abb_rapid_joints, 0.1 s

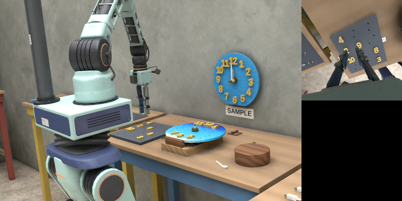R joints -33 48 4 93 -6 40 47, 460 316 101, 0 -1 -100, -11 -99 1, 31. Torso joints 420. Base. Camera -623 -1126 535, 60 77 -21, 77 -63 -8
MoveAbsJ [-33.2,47.8,4.5,93.2,-5.7,39.8,46.9], vmax, fine, tool0;
g_MoveTo 31.2;
Set_torso [419.7];
Set_base [0.0,0.0,0.0];

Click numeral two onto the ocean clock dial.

MoveAbsJ [-33.7,51.7,7.4,90.5,-9.1,38.7,43.9], vmax, fine, tool0;
Set_base [-0.1,0.0,0.0];
